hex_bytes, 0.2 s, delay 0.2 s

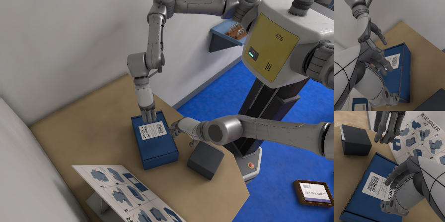R -44 672 536, 7 100 2, 20 0 -98, 37, tips 14 24 134, 25 77 136, 7 77 135, -11 78 132. L 99 647 405, -7 100 5, 74 8 -67, 53, tips 13 -16 134, 25 -85 135, 6 -85 135, -11 -86 131. Base. Camera 814, 3 77 64, 100 -4 0

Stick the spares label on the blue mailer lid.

7F88568E17EF804813A378008008008008008008008008008008008007FD8058018008008007D4800800800800800800800800800800800800800800800
